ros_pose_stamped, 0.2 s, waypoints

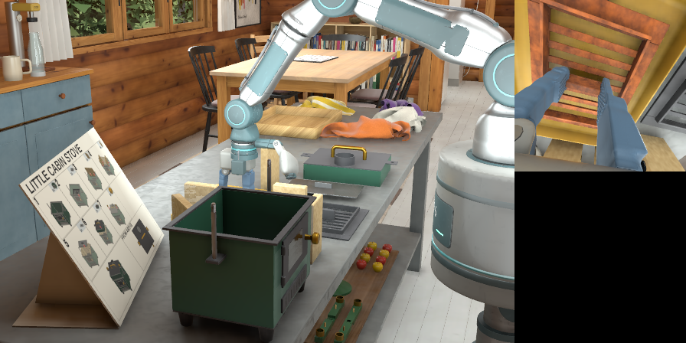R 599 -267 24, 0 0 -100, -95 32 0, 50. Base. Camera 479 1291 590, 5 -96 -29, -100 -5 0
pose: {position: {x: 0.5991, y: -0.2670, z: 0.0241}, orientation: {x: 0.583, y: -0.813, z: 0.002, w: 0.000}}
gripper: {position: 0.0495}
base: {forward: 0.0000, left: 0.0000, turn_left: 0.000}

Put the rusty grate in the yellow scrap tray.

pose: {position: {x: 0.5996, y: -0.2667, z: 0.0226}, orientation: {x: 0.583, y: -0.813, z: 0.002, w: 0.000}}
gripper: {position: 0.0657}
base: {forward: 0.0001, left: 0.0000, turn_left: 0.000}
